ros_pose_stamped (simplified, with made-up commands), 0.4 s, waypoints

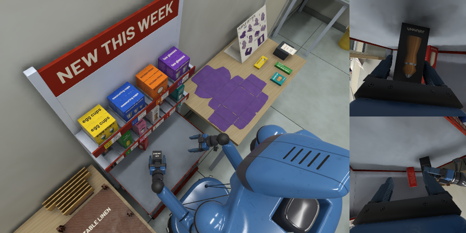R 398 -142 830, 63 44 -64, -57 82 0, 79. L 509 57 762, 63 -64 -44, 71 71 0, 79. Base. Camera 191 387 2160, 28 -40 -87, -74 -67 7
right_pose: {position: {x: 0.3975, y: -0.1416, z: 0.8301}, orientation: {x: -0.272, y: 0.865, z: 0.128, w: 0.402}}
right_gripper: {position: 0.0788}
left_pose: {position: {x: 0.5092, y: 0.0569, z: 0.7616}, orientation: {x: 0.326, y: 0.783, z: -0.202, w: 0.489}}
left_gripper: {position: 0.0788}
base: {forward: 0.0000, left: 0.0000, turn_left: 0.000}

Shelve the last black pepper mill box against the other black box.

left_pose: {position: {x: 0.5139, y: 0.0521, z: 0.7582}, orientation: {x: 0.326, y: 0.783, z: -0.202, w: 0.489}}
left_gripper: {position: 0.0568}
base: {forward: 0.0000, left: -0.0001, turn_left: 0.000}
